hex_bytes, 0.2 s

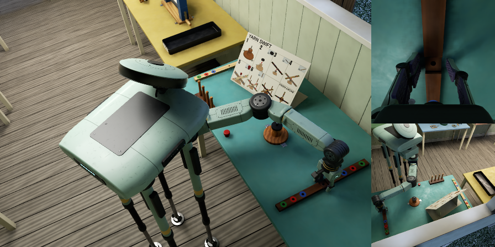R 438 1296 700, 0 100 0, 41 0 -91, 52. Base. Camera 1317, -10 75 65, 99 14 0

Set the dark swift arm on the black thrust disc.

8017FF8057E67F97FFD74800800800
